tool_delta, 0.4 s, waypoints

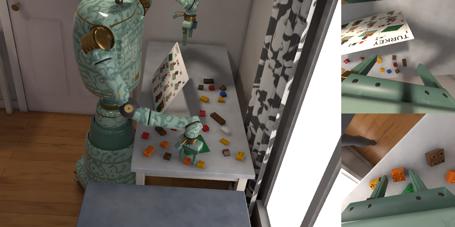R 171 1242 1305, -1 100 0, -86 0 51, 57. L 166 955 2006, -1 100 0, 32 0 95, 110. Base. Camera 1265, 4 60 80, 100 -7 0

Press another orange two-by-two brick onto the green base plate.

R500500505500500500463 L500500500 B500500500
